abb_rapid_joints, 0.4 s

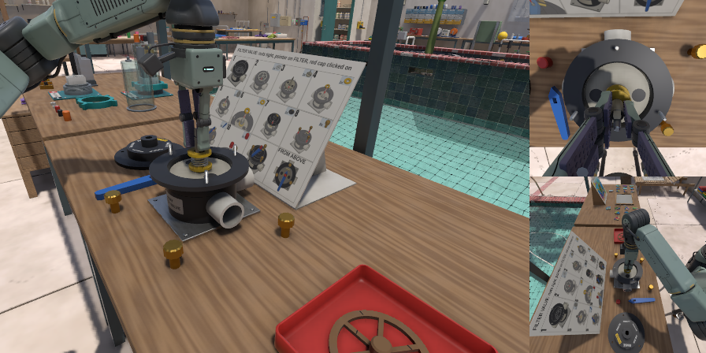R joints -60 110 63 107 62 108 124, 631 8 142, 0 1 -100, -1 -100 -1, 14. Torso joints 567. Camera 395 -466 331, 56 69 -45, 79 -62 3
MoveAbsJ [-59.6,109.7,63.1,107.4,62.0,108.4,123.6], vmax, fine, tool0;
g_MoveTo 14.1;
Set_torso [566.8];

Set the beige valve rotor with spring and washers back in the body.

MoveAbsJ [-59.7,109.3,63.3,107.8,62.2,108.1,123.6], vmax, fine, tool0;
g_MoveTo 8.3;
